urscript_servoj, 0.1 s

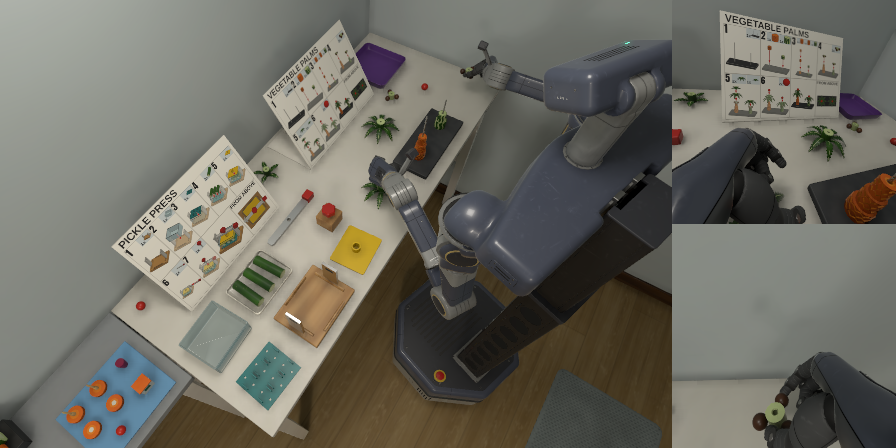R joints 73 62 -93 89 10 -64 133, 583 -464 119, 69 6 -72, 8 -100 0, 23, tips 15 19 124, 15 71 125, 7 44 67, -10 41 60, -21 40 54. L joints 36 -5 -48 116 12 -57 43, 463 28 111, 22 -70 -68, -95 -30 1, 32, tips 15 -14 124, 15 -79 125, 7 -44 74, -10 -40 66, -21 -39 60. Torso joints 638. Base. Camera -77 639 1170, 40 -28 -87, -63 -78 -3
servoj([1.2763, 1.0795, -1.6285, 1.5516, 0.1672, -1.1158, 2.3134]) # right
rq_move(194) # right
set_thumb([0.015, 0.019, 0.124]) # right
set_index([0.015, 0.071, 0.125]) # right
set_middle([0.007, 0.044, 0.067]) # right
set_ring([-0.010, 0.041, 0.060]) # right
set_little([-0.021, 0.040, 0.054]) # right
servoj([0.6272, -0.0892, -0.8432, 2.0164, 0.2085, -0.9967, 0.7590]) # left
rq_move(169) # left
set_thumb([0.015, -0.014, 0.124]) # left
set_index([0.015, -0.079, 0.125]) # left
set_middle([0.007, -0.044, 0.074]) # left
set_ring([-0.010, -0.040, 0.066]) # left
set_little([-0.021, -0.039, 0.060]) # left
set_torso([0.638])
set_base([0.000, 0.000, 0.0000])

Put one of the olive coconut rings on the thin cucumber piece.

servoj([1.3369, 1.1181, -1.6595, 1.7012, 0.2342, -1.0839, 2.2291]) # right
rq_move(234) # right
set_thumb([0.015, 0.027, 0.123]) # right
set_index([0.016, 0.063, 0.124]) # right
set_middle([0.007, 0.044, 0.065]) # right
set_ring([-0.010, 0.042, 0.058]) # right
set_little([-0.021, 0.041, 0.053]) # right
servoj([0.7024, -0.1866, -0.6769, 2.0066, 0.4266, -1.0149, 0.4201]) # left
set_base([0.000, 0.000, -0.0002])
